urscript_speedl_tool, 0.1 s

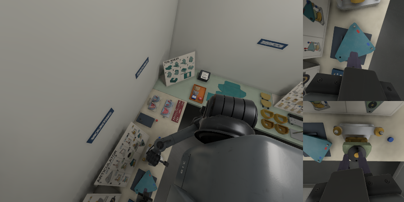R 16 876 -12, 3 100 -2, 23 1 97, 27. L -43 899 -214, 3 96 29, 92 9 -37, 0. Base. Camera 1019, 0 88 48, 100 0 0

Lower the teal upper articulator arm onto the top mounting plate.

speedl(in_tool([-0.068, -0.156, 0.032, 0.12, 0.05, 0.95]), a=5) # right
rq_move(255) # right
speedl(in_tool([-0.011, -0.004, 0.032, -0.39, -0.10, 1.29]), a=5) # left
rq_move(254) # left
set_base([0.000, 0.000, 0.00])
